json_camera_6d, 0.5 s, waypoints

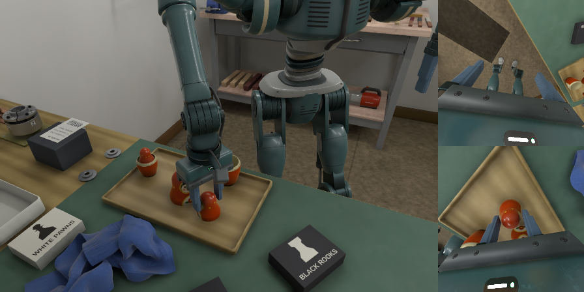R -25 118 687, 3 82 58, -80 36 -47, 47. L 451 -125 607, 3 81 58, -98 15 -15, 110. Base. Camera 540, -3 -81 -58
{"right": {"position": [-0.025, 0.118, 0.687], "rotation": [0.593, 0.448, -0.669, -0.804, 0.364, -0.469], "gripper": 0.047}, "left": {"position": [0.451, -0.125, 0.607], "rotation": [0.204, 0.561, -0.802, -0.978, 0.146, -0.147], "gripper": 0.110}, "base": [0.000, 0.000, 0.000]}

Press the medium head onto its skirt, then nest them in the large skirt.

{"right": {"position": [-0.025, 0.118, 0.687], "rotation": [0.593, 0.447, -0.670, -0.805, 0.363, -0.470], "gripper": 0.025}, "left": {"position": [0.451, -0.125, 0.607], "rotation": [0.204, 0.561, -0.802, -0.978, 0.146, -0.147], "gripper": 0.110}, "base": [0.000, 0.000, 0.000]}
